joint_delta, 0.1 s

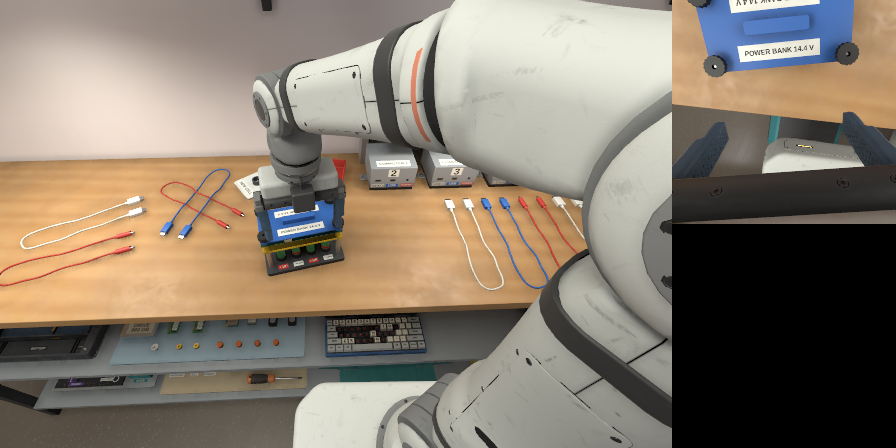R joints -34 -5 119 0 66 20, 359 200 183, 0 0 -100, 24 -97 0, 110. Torso joints 372. Base. Camera 2 149 582, 67 -1 -74, -1 -100 0

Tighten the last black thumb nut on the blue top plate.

done
